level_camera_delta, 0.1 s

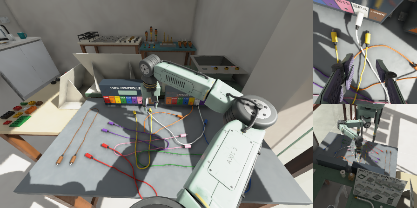R -32 424 500, -3 99 15, 97 0 24, 46. Base. Camera 516, 0 63 78, 100 0 0

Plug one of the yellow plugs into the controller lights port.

R443500489503494502500 B500500500
